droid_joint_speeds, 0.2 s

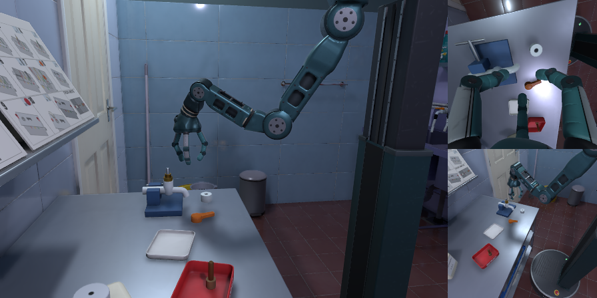R joints 10 23 97 -13 -87 -160, 527 -100 168, -6 5 -100, -83 55 8, 54, tips 0 -35 153, 31 18 153, -30 18 153. Torso joints 769. Base. Camera 438 945 458, -3 -97 -24, -100 2 1

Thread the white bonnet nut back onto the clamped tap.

[0.26, -0.36, 0.21, 0.13, -0.01, -0.10, 0.64, 0.000, 0.000, 0.000, 0.000, 0.000, 0.000, 0.000, 0.000, 0.000, 0.000, 0.000, 0.000, 0.00]
